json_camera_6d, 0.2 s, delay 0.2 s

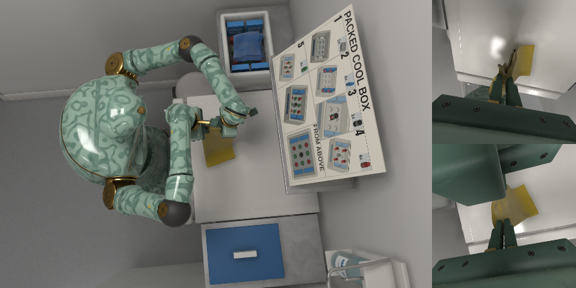R -39 -53 1139, 35 16 92, 9 97 -20, 4. L 26 -59 1142, -17 21 96, 9 98 -20, 8. Base. Camera 1277, 0 -21 -98
{"right": {"position": [-0.039, -0.053, 1.139], "rotation": [0.933, -0.157, -0.324, 0.093, 0.975, -0.203], "gripper": 0.004}, "left": {"position": [0.026, -0.059, 1.142], "rotation": [0.981, -0.048, 0.186, 0.085, 0.976, -0.198], "gripper": 0.008}, "base": [0.000, 0.000, 0.000]}

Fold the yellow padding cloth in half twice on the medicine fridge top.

{"right": {"position": [-0.041, -0.063, 1.098], "rotation": [0.932, -0.156, -0.326, 0.092, 0.975, -0.204], "gripper": 0.002}, "left": {"position": [0.024, -0.068, 1.101], "rotation": [0.981, -0.048, 0.187, 0.085, 0.977, -0.198], "gripper": 0.004}, "base": [0.000, 0.000, 0.000]}
